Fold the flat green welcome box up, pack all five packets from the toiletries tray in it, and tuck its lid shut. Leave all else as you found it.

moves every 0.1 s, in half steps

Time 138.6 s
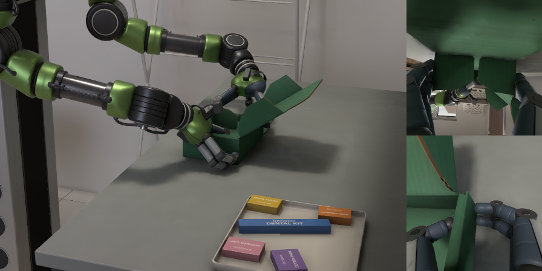C520 R524636579575566495481514403006t500485627i512509629m488509630e397575575 L528630630473556422594499467126t500575644i512432645m488429648e442578679

R497502503515484492500t500512492m500489493
R497506503507490490500
R497510503501494490500
R497512503499494489500
R497514503500494487500
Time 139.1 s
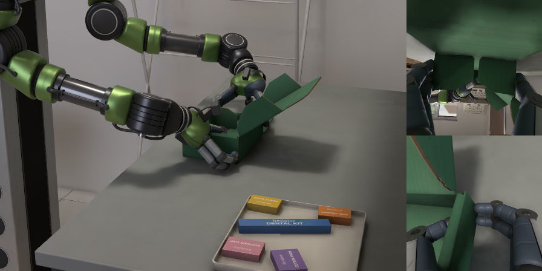C520 R524635579578562504488520403007t500485628i512509629m488509630e399575577 L527630630473556422594498466126t500575644i512432645m488429648e442578679

R498516501499494483500
R498520501499494483500
R498522501497492480500
hold
R496522501499492483500
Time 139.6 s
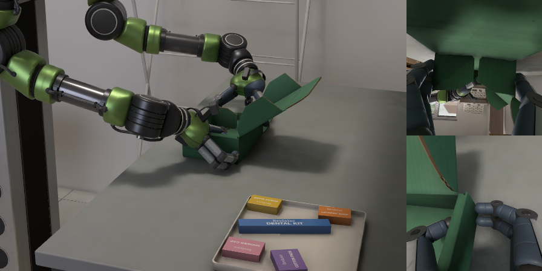C520 R524635579581559503490518402008t500485627i512510629m488509629e399575577 L527630630473556422594498467126t500575644i512432645m488429648e442578679

hold
R495526503
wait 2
R493530502
R495532503
R493534502
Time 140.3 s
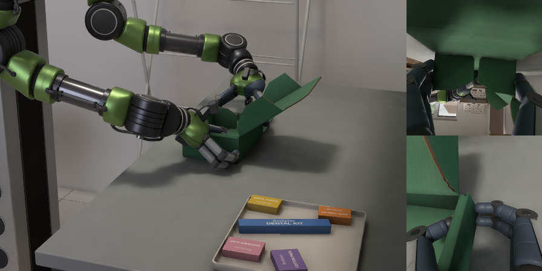C520 R525634579582558502491517402007t500485627i512510629m488509629e399575577 L527630630473556422594498467126t500575644i512432645m488429648e442578679

R493538504
R493540504
R493542504
R491544503
R491546503
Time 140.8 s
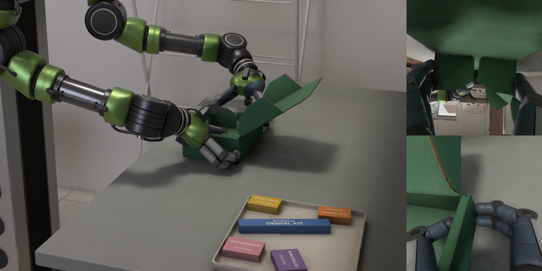C520 R525634579582557502492515401007t500485627i512510629m488509629e399575576 L527630630473556422594499467126t500575644i512432645m488429648e442578679

R491550503
hold
R488552505
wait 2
R488556505
R488558505514500496500
R488560505
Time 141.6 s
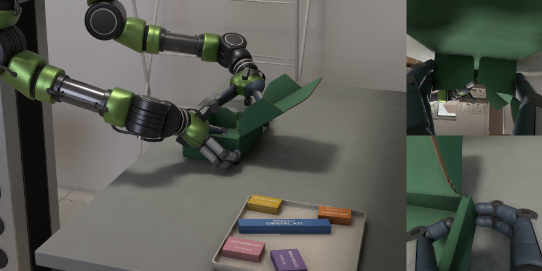C520 R525634579583556502493514401007t500485627i512510629m488509629e399575576 L527629630473556422594499467126t500575644i512432645m488429648e442578679

R488562505
R488564505515500498500
R488566505
R488568505
R488570505515500498500
R506504495500500500500 L506502495500500500500
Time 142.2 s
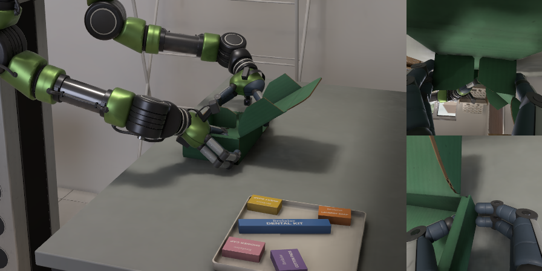C520 R525634578583556502493515401007t500485627i512510629m488509628e400575576 L527629630473556421594499467126t500575644i512432645m488429648e442578679

hold
hold
hold
L496500501
hold
